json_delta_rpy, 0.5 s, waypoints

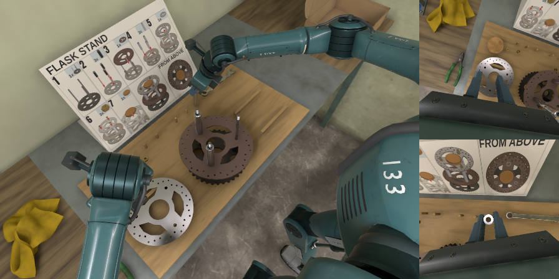R 629 -108 92, 45 12 -88, 26 -97 0, 19. L 458 269 204, 35 3 -93, 9 -100 0, 32. Base. Camera 186 280 724, 38 -37 -85, -74 -67 -3

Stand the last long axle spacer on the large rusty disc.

{"right": {"position": {"x": 0.0, "y": -0.1, "z": 20.0}, "grip": 0.00}, "left": {"position": {"x": -0.3, "y": -0.1, "z": 0.2}}, "base": {"forward": -0.1, "left": 0.2, "turn_left": 0.0}}
